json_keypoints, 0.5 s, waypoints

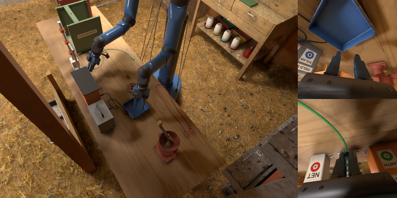R 593 -20 60, 50 1 -87, -2 100 0, 12. L 459 439 94, 36 34 -87, -69 72 0, 36. Base. Camera 762 961 1102, -32 -45 -84, -85 53 4
{"right": {"points": [532.6, -21.0, 164.4, 592.8, -36.0, 60.5, 592.4, -4.4, 60.5]}, "left": {"points": [415.3, 398.4, 198.4, 439.5, 459.6, 94.3, 477.8, 419.3, 94.3]}, "base": [0.0, 0.0, 0.000]}

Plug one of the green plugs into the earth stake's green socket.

{"right": {"points": [540.1, -21.4, 164.3, 600.3, -30.5, 60.4, 600.0, -10.5, 60.4]}, "left": {"points": [415.0, 398.4, 198.5, 439.2, 459.6, 94.4, 477.5, 419.3, 94.5]}, "base": [-0.1, -0.1, 0.000]}
